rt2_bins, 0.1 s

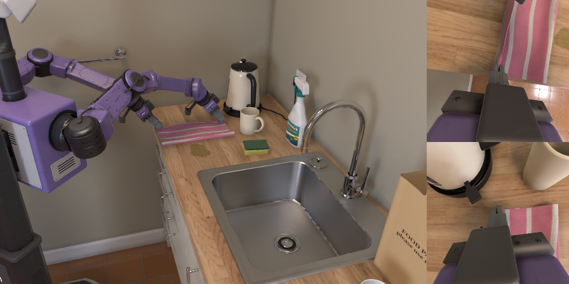R 764 -321 939, 49 -37 -79, -61 -79 0, 2. L 575 -121 940, 42 -42 -80, -71 -71 0, 2. Camera -614 -1031 1751, 75 41 -52, 48 -88 0

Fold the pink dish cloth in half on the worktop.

0 128 128 128 128 128 128 255 128 128 128 128 128 128 255
